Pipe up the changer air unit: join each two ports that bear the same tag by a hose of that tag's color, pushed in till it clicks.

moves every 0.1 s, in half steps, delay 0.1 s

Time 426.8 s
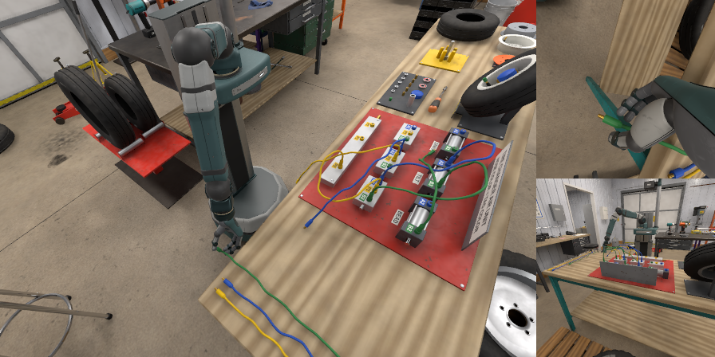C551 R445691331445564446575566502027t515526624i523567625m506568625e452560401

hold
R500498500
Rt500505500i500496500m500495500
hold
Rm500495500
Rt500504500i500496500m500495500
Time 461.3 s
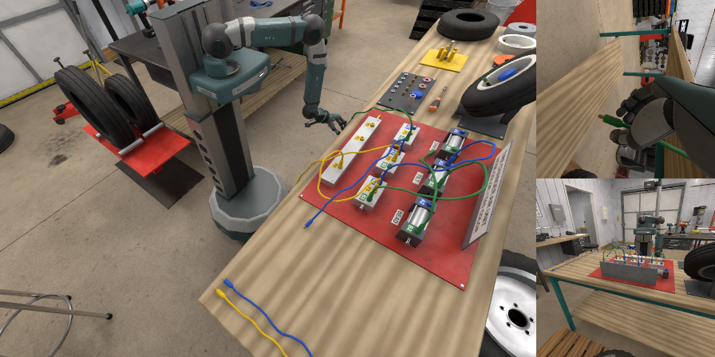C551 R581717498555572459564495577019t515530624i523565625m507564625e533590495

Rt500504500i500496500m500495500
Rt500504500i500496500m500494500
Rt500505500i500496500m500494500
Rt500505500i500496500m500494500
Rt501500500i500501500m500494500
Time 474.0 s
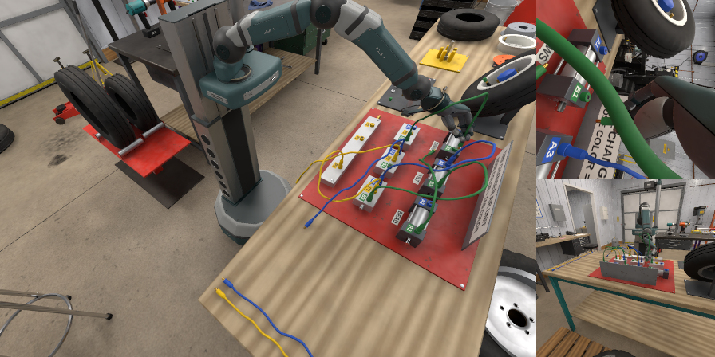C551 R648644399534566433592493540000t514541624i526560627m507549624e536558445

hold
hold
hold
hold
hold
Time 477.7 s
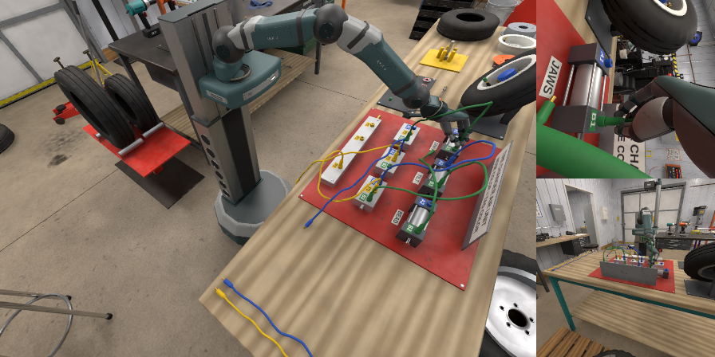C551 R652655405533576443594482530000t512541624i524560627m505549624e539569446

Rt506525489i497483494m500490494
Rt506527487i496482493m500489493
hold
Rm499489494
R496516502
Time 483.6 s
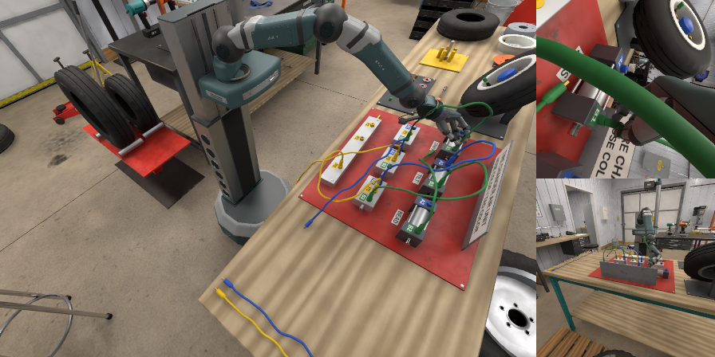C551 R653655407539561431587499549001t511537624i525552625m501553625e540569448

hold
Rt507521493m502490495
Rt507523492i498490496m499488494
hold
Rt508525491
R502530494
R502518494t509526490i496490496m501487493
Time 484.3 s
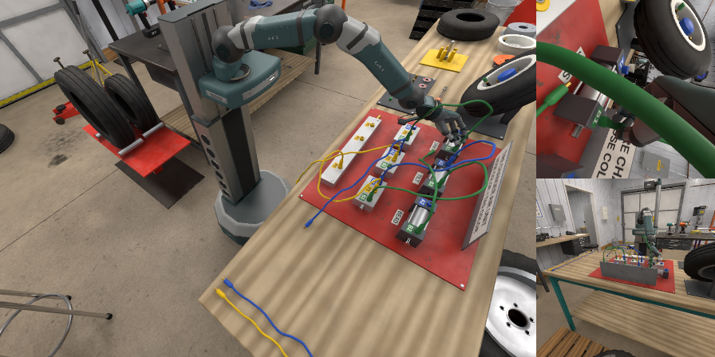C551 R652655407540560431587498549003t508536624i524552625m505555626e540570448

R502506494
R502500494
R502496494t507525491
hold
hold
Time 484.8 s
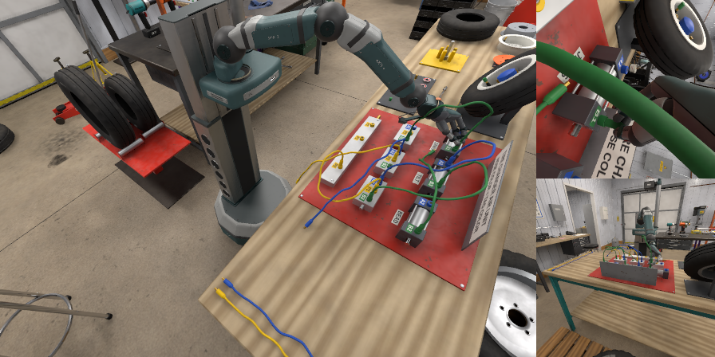C551 R652655407538562431587500549003t511536624i523553626m508556626e540568448

R502498494t506524491i498489495m497487493
Rt505517494i499494497m498492495
Rt504503498i500504499m499502498
Rt504493500i501511500m500509499
Rt504491500i501511500m500509499
Rt502491500i500510500m500508500
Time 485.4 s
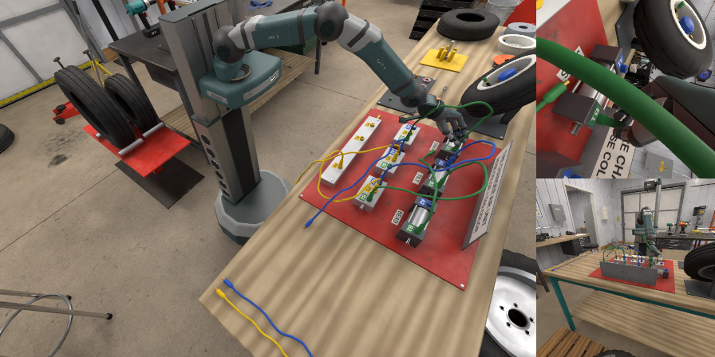C551 R652654406538562431587500549008t513535624i524558625m507558625e540568447

Rt501496500i499504500m500503500
Rt500499500i499500500
Rt500501500
hold
R499498502t500498500i500502500m500502500
R494490510
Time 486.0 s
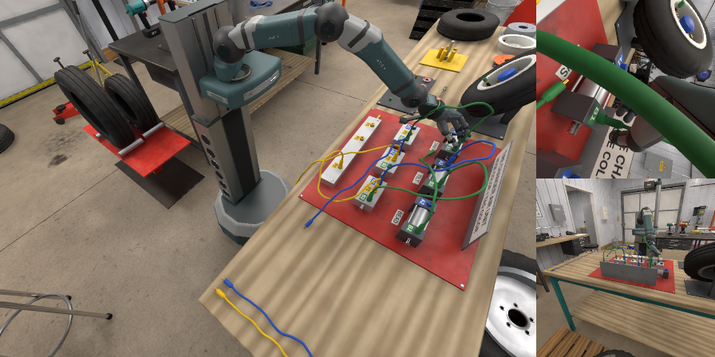C551 R653654406538561431587500549022t516528624i524565625m507566625e540568447

R487480521500498500500
R482466537500496500500
R477456551500494500500
R474442567500492503500
R472436576500490503500
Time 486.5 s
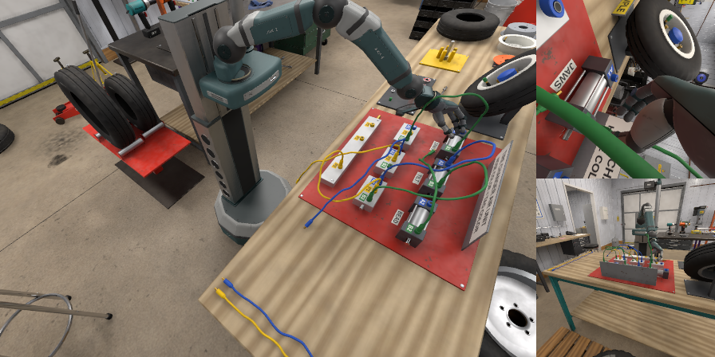C551 R649648414541561432586499551027t515526624i524568625m507567625e537558451

R466432579502490501500
R460436574502490501500
R454440566500490500500
R453448555500492500500
R462462541502494501500
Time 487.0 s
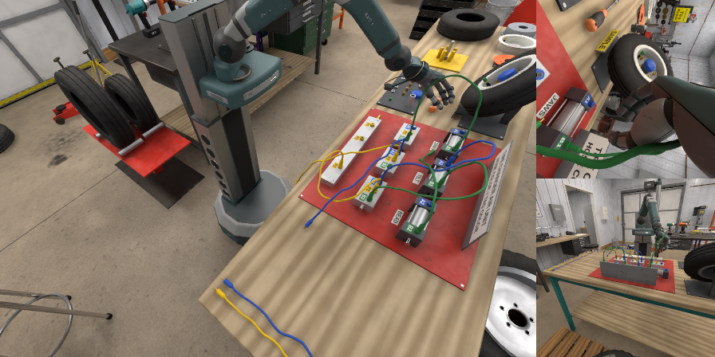C551 R640631433546562436581500559027t515526624i524568625m507567625e528538460

R474474528
R488488514
hold
R500500500
hold
hold
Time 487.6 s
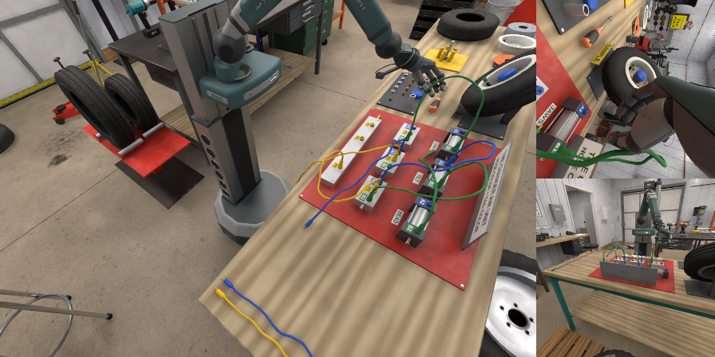C551 R634625440548562438579500561027t515526624i524568625m507567625e523530463

R478496510497498503500
R453492521498496506500
R427484533496494507500
R411482540498492509500
R404482544497492510500
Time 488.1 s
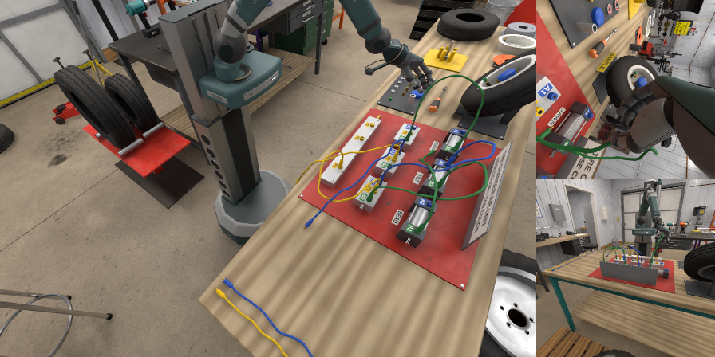C551 R623623445547563438577505564027t515526624i524568625m507567625e517524464

R401482545498490512500
R398484539497490513500
R399484532495490515500
R397488519494492516500
R394492504493494518500
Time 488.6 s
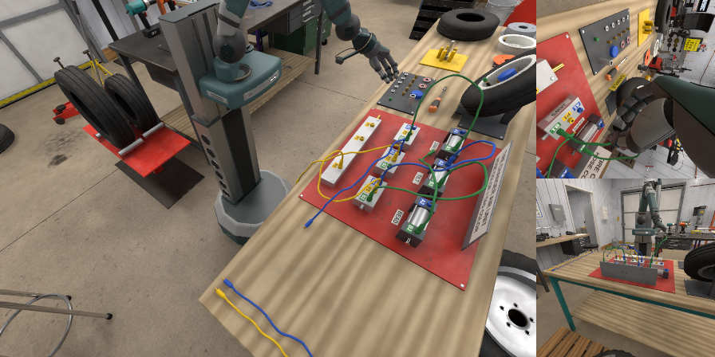C551 R597619455546566440570515570027t515526624i524568625m507568625e499511469

R395496484490494521500
R398500468489496522500
R405506451489500522500
R413508439490504523500
R419510428491506526500
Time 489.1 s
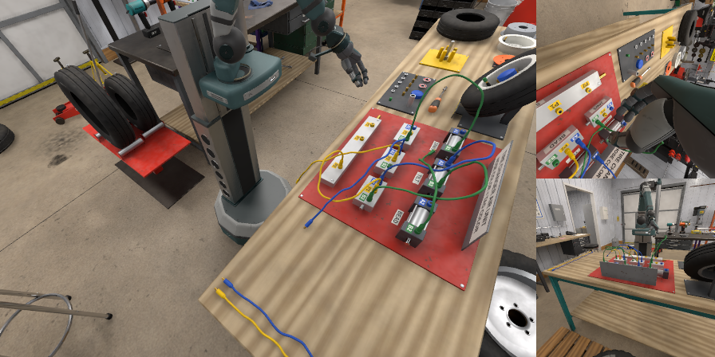C551 R570619449536567435564533570027t515526624i524568625m507568625e480504469

R422512422491506526500
R422512422492508525500
R421512420495508525500
R420512418496510526500
R420512418498510524500
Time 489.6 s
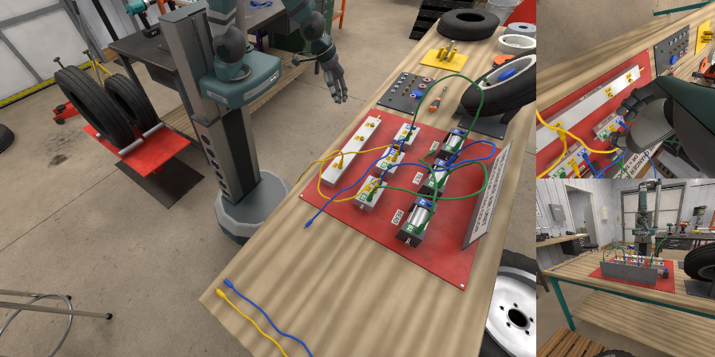C551 R549622430517569430558551564027t515526624i524568625m507568625e472503468

R421512417499512523500
R422514415500512521500
R424518414500512518500
R428526412498512514500
R433534409494510508500
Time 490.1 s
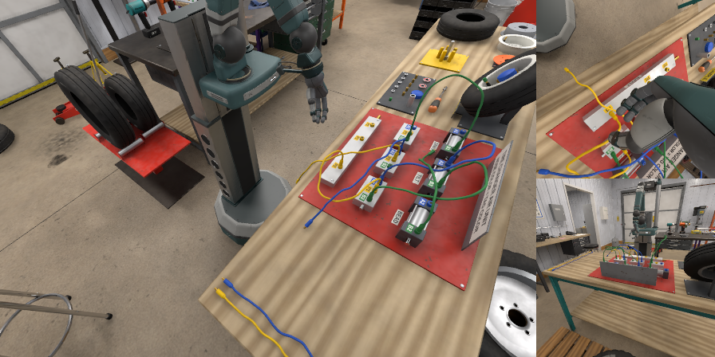C551 R529626411498570429554561558027t515526624i524568625m507568625e471503464

R440540407489508504500
R449548406483504499500
R456556407475502495500
R463564408470498492500
R473568411467498493500
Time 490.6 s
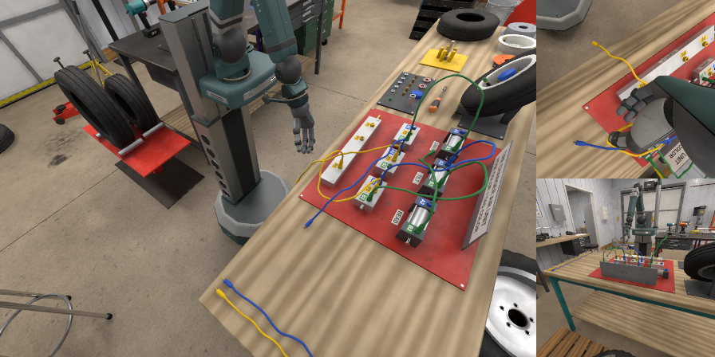C551 R516638388494559420556568546027t515526624i524568625m507568625e479507450

R485568416468496494500
R497566421473496495500
R512560434480496496500
R526554446487496497500
R532546456491496498500
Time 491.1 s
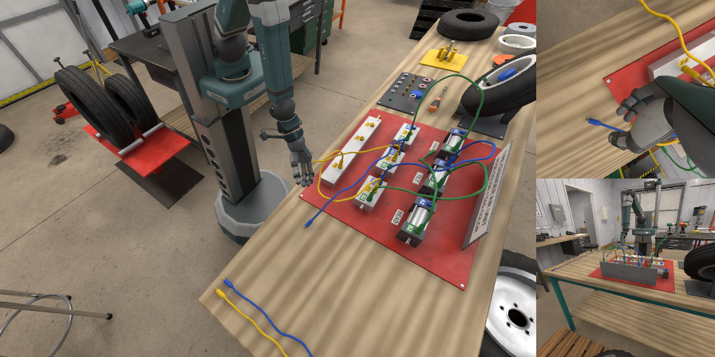C551 R516654368500540408558575532027t515526624i524568625m507568625e490522425

R533540465494496498500
R526530475
R519520484
R509510492498500499500
R504504498
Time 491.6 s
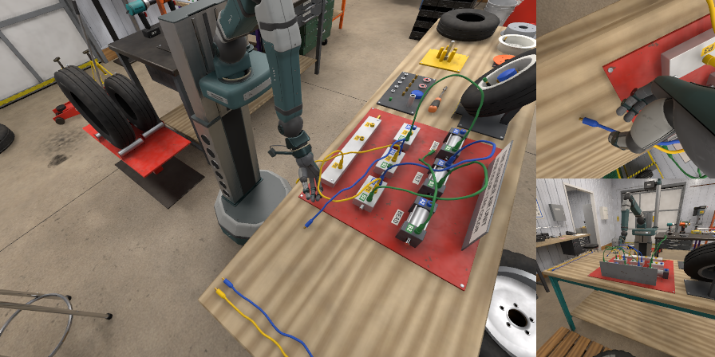C551 R523662361502537407559575531027t515526624i524568625m507568625e496533417

hold
hold
R504506493
R506512481
R510518469500502500500
R513518466
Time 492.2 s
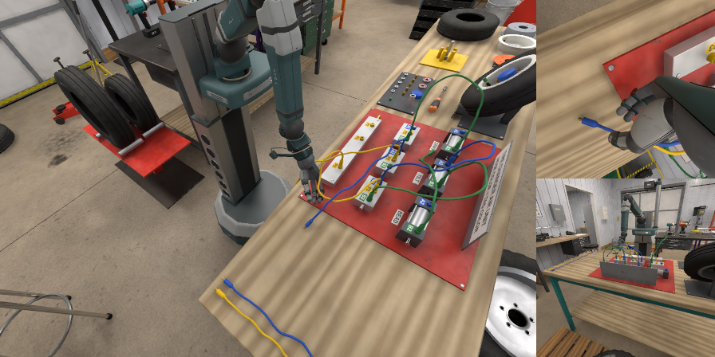C551 R524663359502536407559575530027t515526624i524568625m507568625e497535415

R514510468
R513504472
R511500481
R509500487
hold
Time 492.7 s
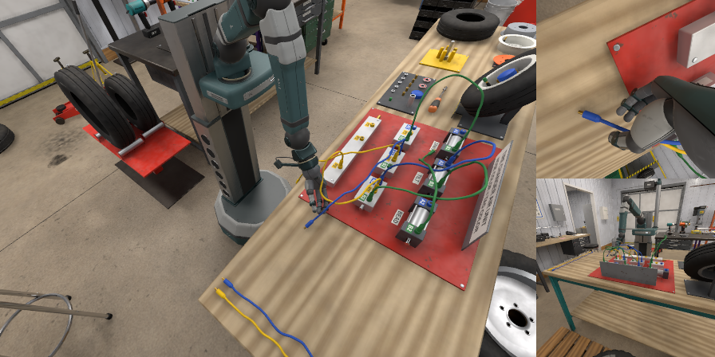C551 R527666351501536407559575529027t515526624i524568625m507568625e498539413

hold
hold
Rt500505500i500495500m500495500
hold
Ri500495500m500495500
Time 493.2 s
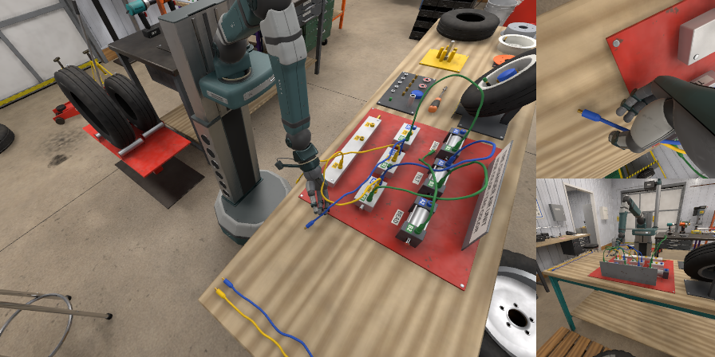C551 R527666350501536407559575530023t515528624i524565625m507565625e498539413

Rt500504500i500495500m500495500
Ri500495500m500495500
Rt500503500i500495500m500495500
Rt500504500i500495500m500495500
Ri500495500m500495500
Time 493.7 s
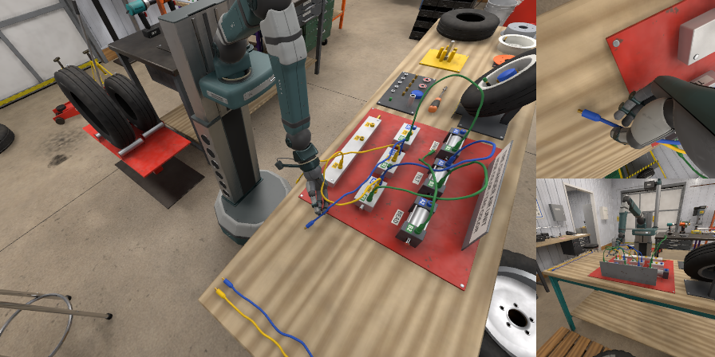C551 R527666350501536407559575530010t516533624i524558626m507558625e498539413

Rt499504500i500494500m500495500
Rt499504500i499494500m500495500
Rt500504500i499494499m500495500
Rt500504500i499494499m500494500
Rt500504500i500496499
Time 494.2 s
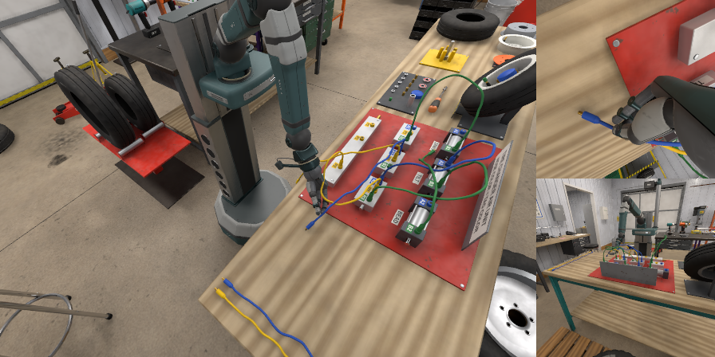C551 R527666350501536407559575530000t515539624i524550625m507550626e498539413

Rt500505500
Rt500506499
Rt500507499
Rt500507499
Rt500507499
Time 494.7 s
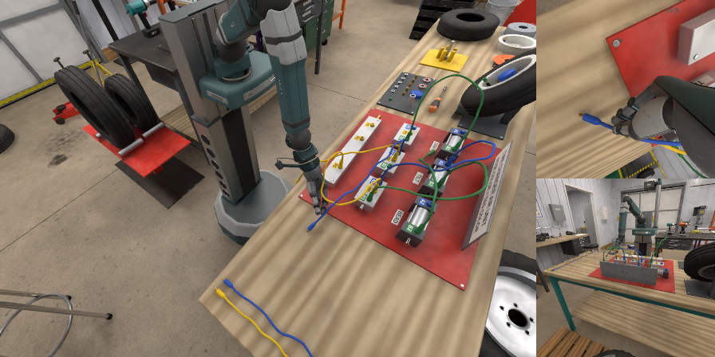C551 R527666350501536407559575530000t515540625i525549625m507549627e498539413

Rt500507497i498496498m499495497
Rt501514494i497492497m498492495
Rt502522490i496489495m498488493
Rt502523490i496489495m498488493
hold
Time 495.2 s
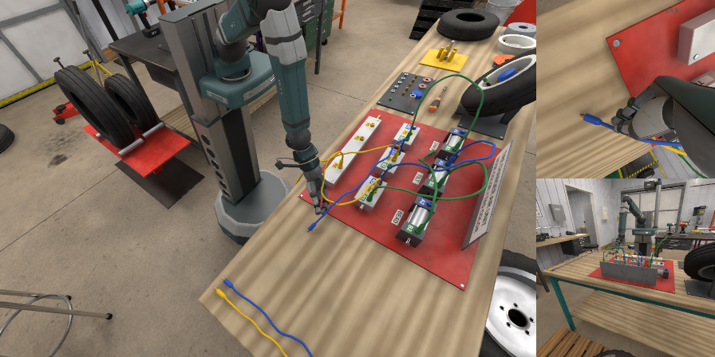C551 R527666350501536407559575530000t515543624i524547625m505547625e498539413

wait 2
Rt502521491m498490494
Rt500503499i499500500m500502499
Rt500500499i500503500m499504500
Rt500500499i500503500
Rt500502499i500501500
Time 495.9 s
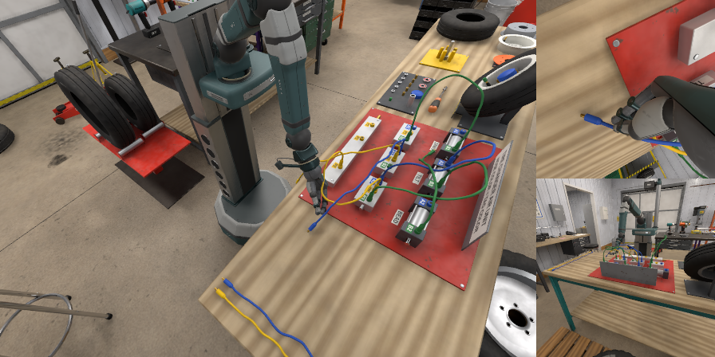C551 R527666350501536407559575530000t516543624i525550625m507550625e498539413

Rt501503499i499499500m499499500
Rm500499500
Rt500497500i500503500m500504500
Rt500489500i501511501m500511500
Rt500486501i501514501m500514501
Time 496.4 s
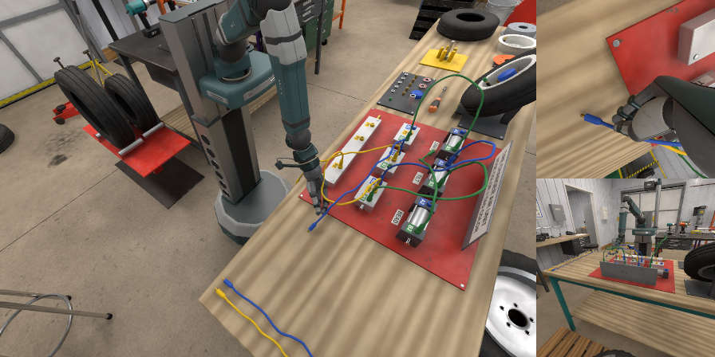C551 R527666350501536407559575530000t516543624i524552626m506551625e498539413

Ri500510500
Ri499505499m500505500
hold
Ri499500500m501500499
R500500497
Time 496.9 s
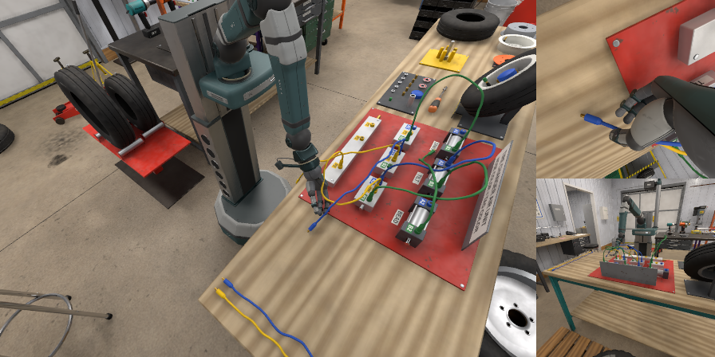C551 R527666350501536407559575530020t516529624i524565625m506564626e498539413

R502500494
R505500491
hold
hold
Rt499503500i500496500m500498500
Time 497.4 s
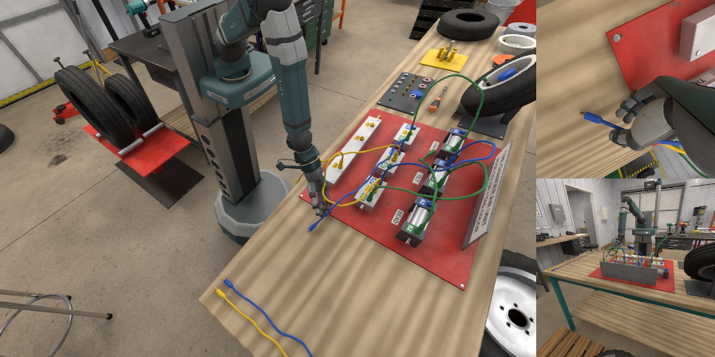C551 R528666349501536407559575530020t516529625i524564626m507564625e498540412

Rt499506500i500494500m500495500
Ri500493500
Rt500505500i500493499m500495500
Rt500505500i500493499m500495500
Rt500505500i500494500m500495500
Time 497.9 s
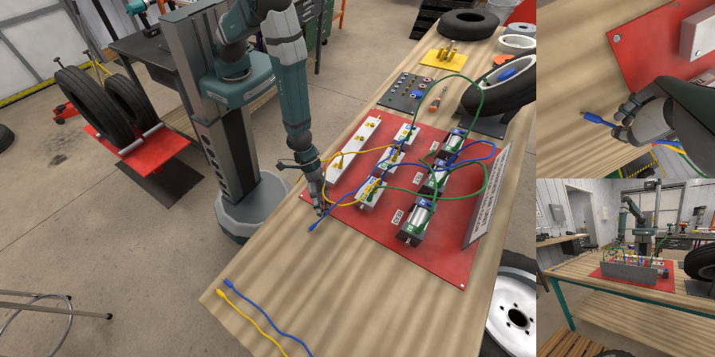C551 R528666349501536407559575530007t515535625i524556625m507559625e498540412

Rt500505500i500496500m500495500
Rt500505500i500497500m500495500
Rt500503499i500497499m500499499
Rt501507498i499495499m499497499
Rt501512495i498492497m499495497
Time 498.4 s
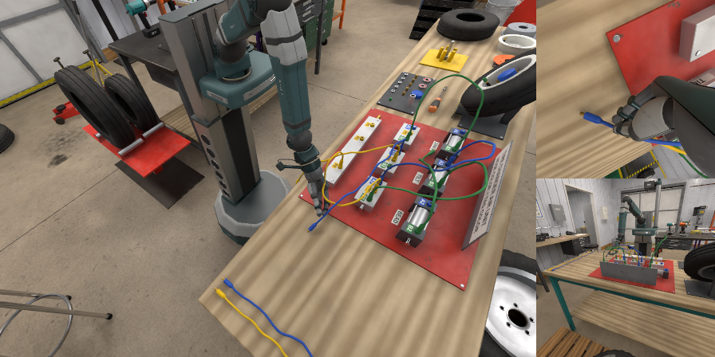C551 R528666349501536407559575530000t515541624i524550625m507553625e498540412

Rt502516494i497491497m499493497
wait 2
Rt502513495
hold
Rt502509496i499496498m500498498
Rt501496500i502510502m500508501
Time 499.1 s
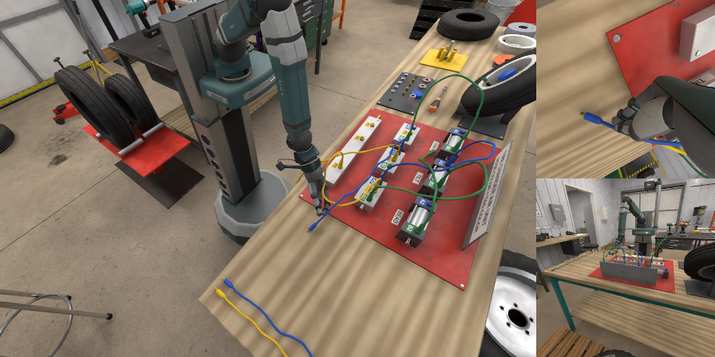C551 R528666349501536407559575530000t514544623i523549625m506551624e498540412

Rt501484501i502517501m501516501
Rt501482501i502520501m500517501
Ri499512499
Ri499508499
Rt500497500
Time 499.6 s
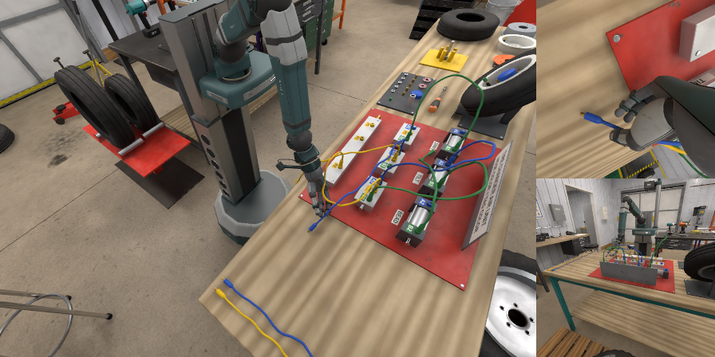C551 R528666349501536407559575530024t515527624i525566626m506568625e498540412

hold
hold
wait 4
R504498493
R506498487
R508500481500502500500
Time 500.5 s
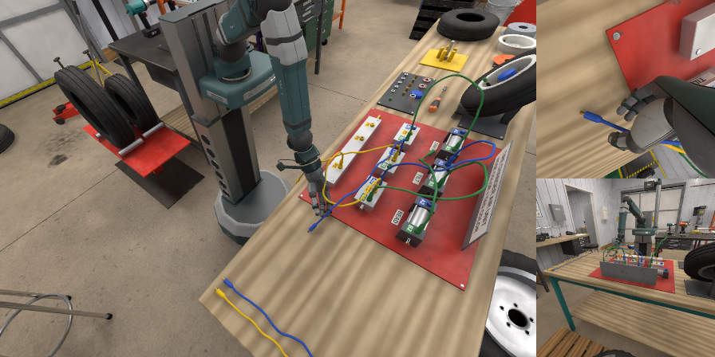C551 R529666348501536407559575529029t515525624i524569626m506569625e498540412

R510500479
R509500484
R506500490
R504500495
hold
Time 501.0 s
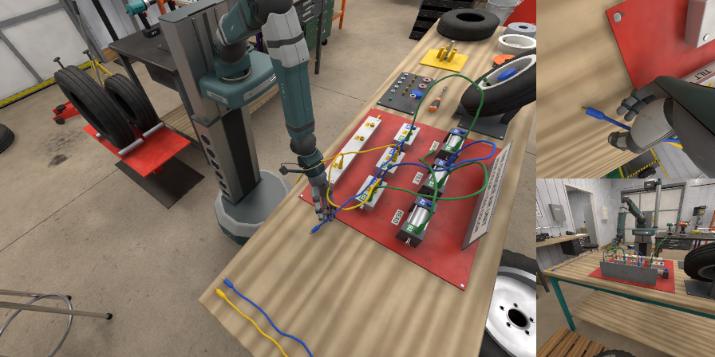C551 R530666344500536407559575529029t515525624i524569626m506569625e499541411

hold
hold
hold
hold
hold
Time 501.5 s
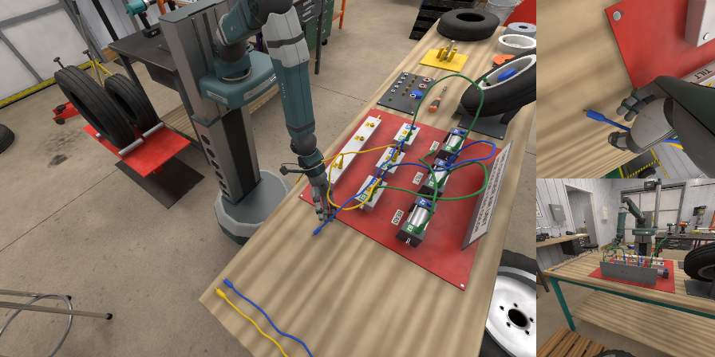C551 R531666344501536407559575529029t515525624i524569626m506569625e499541411

hold
Rt500493500i500507500m500507500
Rt500489500i500511500m500511500
hold
hold
hold
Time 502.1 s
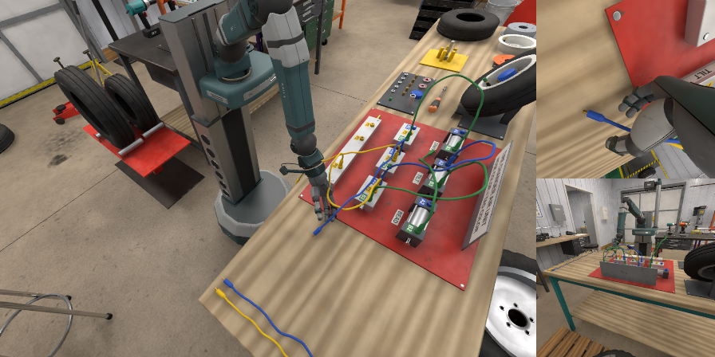C551 R531666344501536407559575529047t515516624i524578626m506578625e499541411

hold
hold
R498500496
R497500492500502500500
R493500489
R492500485500502500500
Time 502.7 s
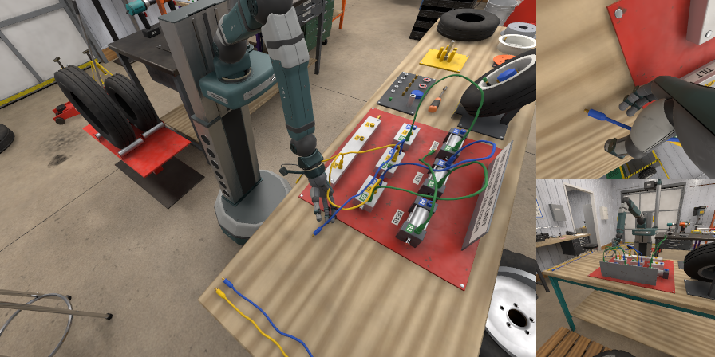C551 R530666343500536407560575529051t515514624i524580626m506580625e498541411

R490500484500504500500
R492500485
R492500488
R492500488500502500500
R495500490
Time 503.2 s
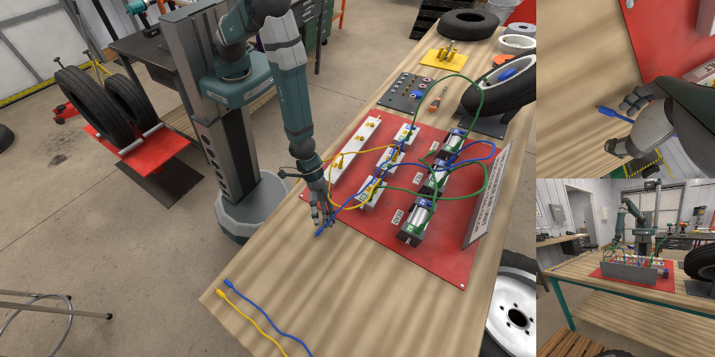C551 R528666339498536407560575527051t515514624i524580626m506580625e497542410

R498498493500502500500
R498498496
R498500499
hold
hold
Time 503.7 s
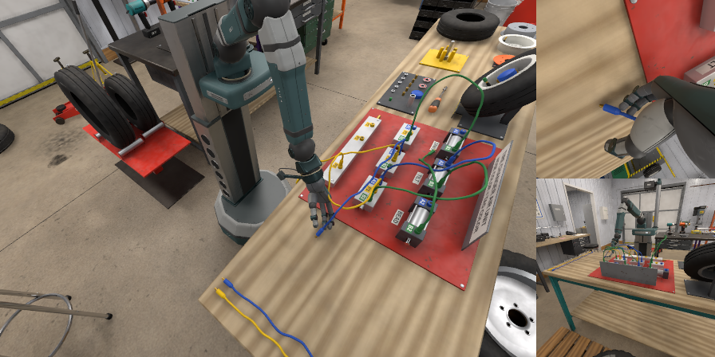C551 R527666338497536407561575527051t515514624i524580626m506580625e497542409

hold
R500504500497502497500
R500508500492504491500
R497512500486506485500
R494514500483506483500
R493510502482506482500
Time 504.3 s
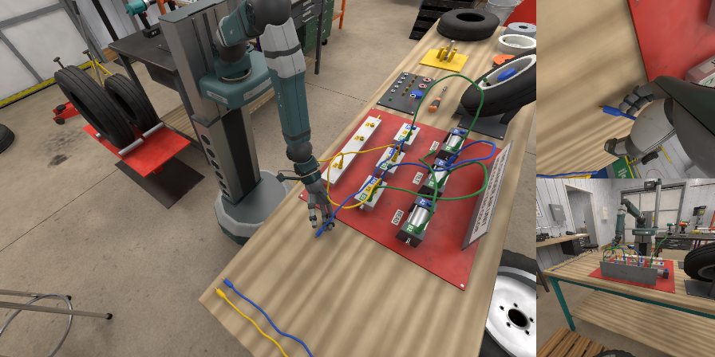C551 R527667338496529405567572520051t515514624i524580626m506580625e497545408

R493510502483506483500
R494508500488504487500
R496504499492504491500
R497502500
R499500502497500497500
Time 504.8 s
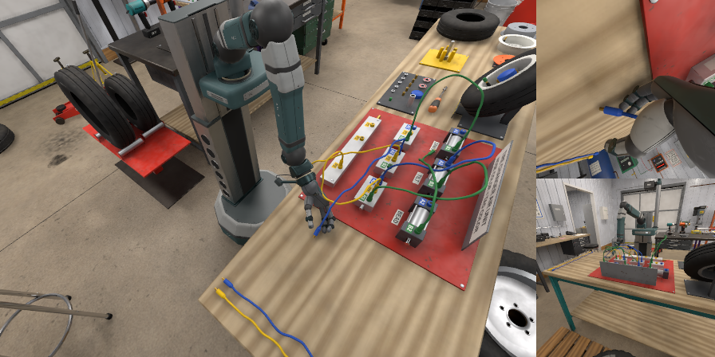C551 R525669338495519402576565509051t515514624i524580626m506580625e498551405

hold
hold
hold
hold
hold
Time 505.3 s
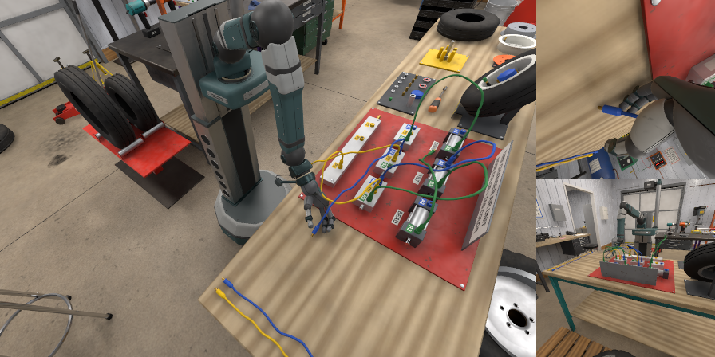C551 R525669338495518402576564508051t515514624i524580626m506580625e498552404

hold
hold
hold
hold
Rt500503500i500498500m500499500
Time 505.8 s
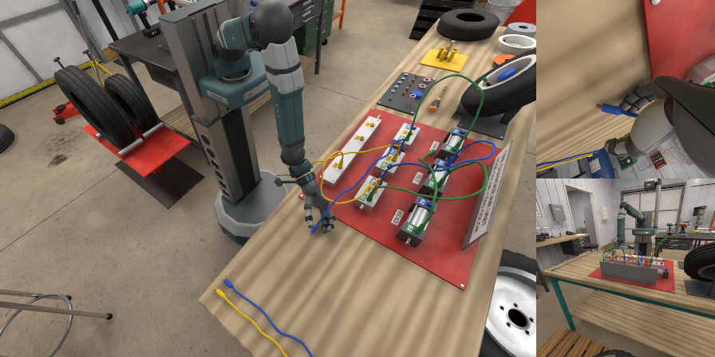C551 R525669338495518402576564508051t515514624i524580626m506580625e498552404

R502498501t500514500i500488500m500488500
R505496504i500488500
R508494506500498500500i500489500m500488500
R511492509m500495500
R511490509500496500500t500500499m501500500
R511490509t500506498i499495499m500498499
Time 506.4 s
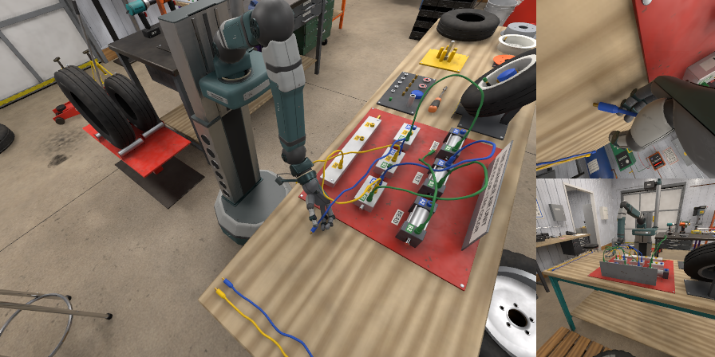C551 R527668339496518402576564509024t515527624i524566626m506567625e499551405

R511490509t500502499i499498499
R511490509500498500500t501507499i499496499m500495499
R509490508500496500500t501511497i499495498m500494498
R509492508t501512497i500494498
R506494505t499494502i501504501m500503502
